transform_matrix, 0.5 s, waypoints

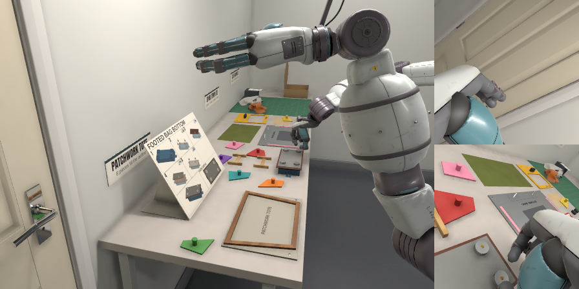R 685 -443 69, 0 0 -100, 51 -86 0, 19, tips 24 31 133, 26 86 135, 9 54 93. L 839 366 588, 89 -45 -9, -43 -88 19, 119, tips 21 14 152, 30 -130 154, 6 -130 154. Base. Camera 672 1017 636, 26 -89 -36, -96 -28 -1
right matrix: 0.862 0.507 -0.002 0.685 0.507 -0.862 -0.001 -0.443 -0.002 -0.001 -1.000 0.069; gripper: 0.019; thumb: 0.024 0.031 0.133; index: 0.026 0.086 0.135; middle: 0.009 0.054 0.093
left matrix: 0.166 -0.430 0.887 0.839 0.134 -0.881 -0.453 0.366 0.977 0.194 -0.088 0.588; gripper: 0.119; thumb: 0.021 0.014 0.152; index: 0.030 -0.130 0.154; middle: 0.006 -0.130 0.154
base: 0.000 0.000 0.000

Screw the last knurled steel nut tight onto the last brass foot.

right matrix: 0.424 0.906 0.003 0.745 0.906 -0.424 0.001 -0.443 0.002 0.002 -1.000 0.066; thumb: 0.023 0.030 0.133; middle: 0.009 0.055 0.093
left matrix: 0.166 -0.430 0.887 0.839 0.134 -0.882 -0.452 0.366 0.977 0.194 -0.089 0.588; thumb: 0.021 0.013 0.152
